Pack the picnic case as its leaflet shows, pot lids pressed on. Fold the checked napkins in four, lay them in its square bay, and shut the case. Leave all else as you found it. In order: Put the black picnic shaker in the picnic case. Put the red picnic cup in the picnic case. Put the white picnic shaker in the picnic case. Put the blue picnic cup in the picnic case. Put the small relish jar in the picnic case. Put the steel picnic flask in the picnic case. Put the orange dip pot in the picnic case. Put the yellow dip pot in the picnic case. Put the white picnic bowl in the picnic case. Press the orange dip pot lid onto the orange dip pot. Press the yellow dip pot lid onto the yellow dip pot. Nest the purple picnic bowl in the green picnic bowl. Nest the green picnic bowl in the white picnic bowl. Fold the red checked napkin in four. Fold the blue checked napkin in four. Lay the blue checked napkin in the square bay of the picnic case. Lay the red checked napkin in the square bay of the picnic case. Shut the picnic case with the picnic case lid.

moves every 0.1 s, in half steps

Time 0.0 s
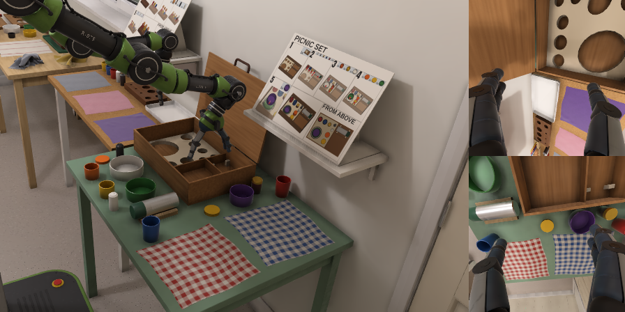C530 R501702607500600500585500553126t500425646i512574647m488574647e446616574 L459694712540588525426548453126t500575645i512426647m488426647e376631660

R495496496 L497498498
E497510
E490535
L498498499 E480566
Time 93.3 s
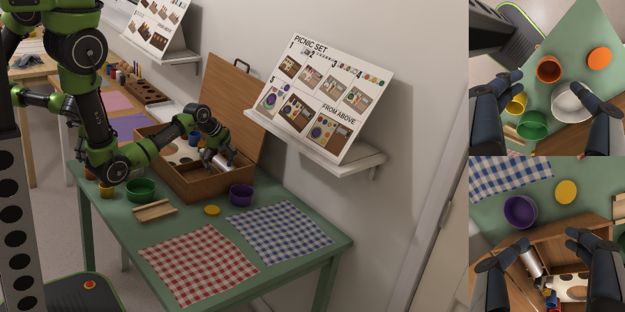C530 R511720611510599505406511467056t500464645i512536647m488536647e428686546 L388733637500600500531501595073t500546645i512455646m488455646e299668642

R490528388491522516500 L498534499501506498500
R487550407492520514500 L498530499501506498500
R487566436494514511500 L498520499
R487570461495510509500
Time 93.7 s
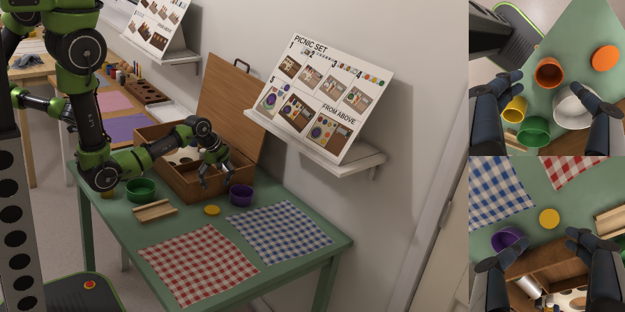C530 R508729596502600501403502477056t500464645i512536647m488536647e423688540 L387738637500600500534500594074t500546645i512455646m488455646e299668642

R492562482
R492554494
R496546500
R496536503
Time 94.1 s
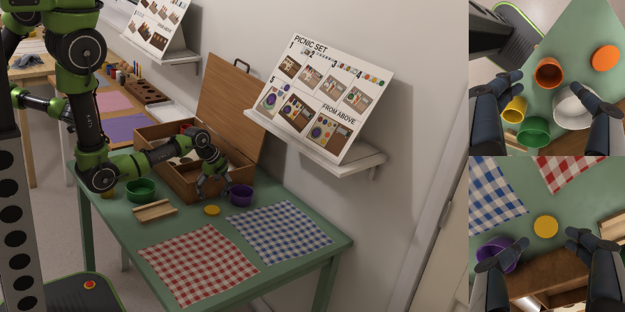C530 R507738594500600499402500479056t500464645i512536647m488536647e421688538 L387738637500600500534500594074t500546645i512455646m488455646e299667642

R497522501
hold
hold
hold
L500510500
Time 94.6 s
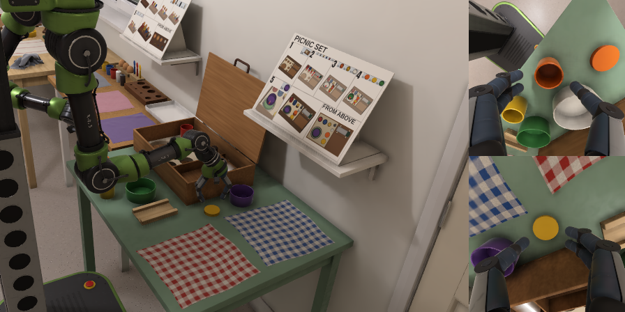C530 R507741595500600500402500479056t500464645i512536647m488536647e421688538 L387738637500600500534500594074t500546645i512455646m488455646e299667642

L499522502
L498530504
L499532502
L499532502502500501500
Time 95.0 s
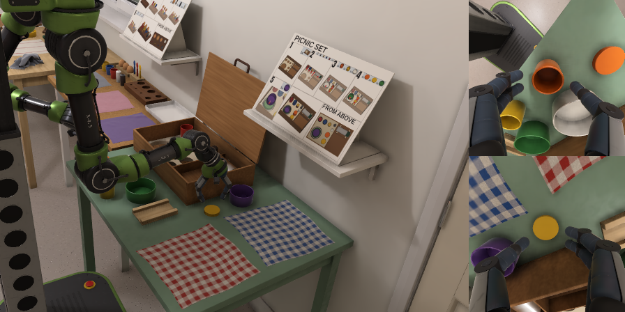C530 R507741595500600500402500479056t500464645i512536647m488536647e421688538 L387743637500600500534500594074t500546645i512455646m488455646e299668640

L501530503
R500500500
L497508501
L498502499
